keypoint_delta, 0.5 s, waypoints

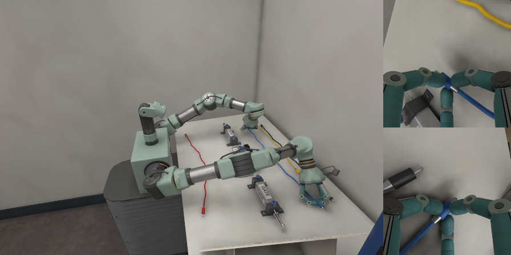R 449 709 544, 15 78 -60, -75 -31 -59, 12, tips 0 -15 132, 11 6 132, -12 8 132. L 297 678 1144, -8 79 61, 91 31 -29, 12, tips 0 15 132, 11 -5 132, -12 -8 132. Base. Camera 718, -5 49 87, 100 9 0

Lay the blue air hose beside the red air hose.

R499485504490497493508505508t500504497i495498497m507495495 L500500500490496503511503496t500496497i499500500m505505495 B500500500
